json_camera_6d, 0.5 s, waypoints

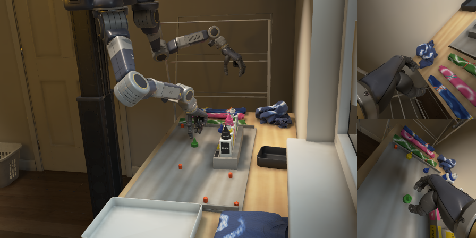R 70 60 1713, 6 95 31, 48 -30 83, 47, tips 15 15 125, 23 78 125, 6 78 125, -10 40 66, -22 39 59. L 291 -240 2083, 5 95 31, -88 -10 46, 60, tips 15 -9 124, 24 -84 125, 7 -84 125, -10 -40 66, -22 -39 60. Base. Camera 674, -5 -95 -32
{"right": {"position": [0.070, 0.060, 1.713], "rotation": [-0.876, -0.103, 0.471, 0.479, -0.298, 0.826], "gripper": 0.047, "thumb": [0.015, 0.015, 0.125], "index": [0.023, 0.078, 0.125], "middle": [0.006, 0.078, 0.125], "ring": [-0.010, 0.040, 0.066], "little": [-0.022, 0.039, 0.059]}, "left": {"position": [0.291, -0.240, 2.083], "rotation": [-0.465, 0.302, -0.832, -0.884, -0.102, 0.457], "gripper": 0.060, "thumb": [0.015, -0.009, 0.124], "index": [0.024, -0.084, 0.125], "middle": [0.007, -0.084, 0.125], "ring": [-0.010, -0.040, 0.066], "little": [-0.022, -0.039, 0.060]}, "base": [0.000, 0.000, 0.000]}

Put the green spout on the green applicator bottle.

{"right": {"position": [0.069, 0.074, 1.718], "rotation": [-0.884, -0.100, 0.457, 0.465, -0.299, 0.833], "gripper": 0.047, "thumb": [0.015, 0.015, 0.125], "index": [0.023, 0.078, 0.125], "middle": [0.006, 0.077, 0.125], "ring": [-0.010, 0.041, 0.066], "little": [-0.021, 0.039, 0.059]}, "left": {"position": [0.291, -0.240, 2.083], "rotation": [-0.465, 0.302, -0.832, -0.884, -0.102, 0.457], "gripper": 0.060, "thumb": [0.015, -0.009, 0.124], "index": [0.024, -0.084, 0.125], "middle": [0.007, -0.084, 0.125], "ring": [-0.010, -0.040, 0.066], "little": [-0.021, -0.039, 0.060]}, "base": [0.000, 0.000, 0.000]}
